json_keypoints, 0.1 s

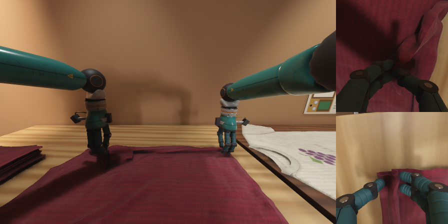R 637 -241 23, 0 0 -100, -100 2 0, 23, tips 0 -21 145, 12 20 147, -12 20 147. L 555 230 63, 0 0 -100, 100 0 0, 0, tips 0 7 146, 12 -5 148, -12 -4 147. Base. Head 0 14. Camera 202 0 288, 97 0 -24, 0 -100 0
{"right": {"points": [637.1, -240.7, 142.9, 658.8, -241.5, 22.9, 615.5, -240.7, 22.9], "thumb": [0.0, -20.6, 145.4], "index": [11.5, 19.9, 146.8], "middle": [-11.5, 19.8, 146.6]}, "left": {"points": [555.5, 230.6, 182.5, 564.9, 230.3, 62.5, 544.9, 230.3, 62.6], "thumb": [0.0, 6.7, 146.4], "index": [11.5, -4.7, 148.2], "middle": [-11.5, -4.3, 146.9]}, "base": [0.0, 0.0, 0.000], "head": [0.001, 0.244]}

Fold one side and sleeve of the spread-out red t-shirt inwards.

{"right": {"points": [637.8, -240.8, 142.9, 655.2, -241.4, 22.9, 619.7, -240.8, 23.0], "thumb": [0.0, -15.6, 145.4], "index": [11.5, 14.9, 146.8], "middle": [-11.5, 14.8, 146.6]}, "left": {"points": [555.4, 230.5, 182.5, 564.8, 230.2, 62.5, 544.9, 230.2, 62.6], "thumb": [0.0, -22.8, 127.8], "index": [11.5, 20.4, 133.9], "middle": [-11.5, 16.4, 135.5]}, "head": [0.001, 0.241]}
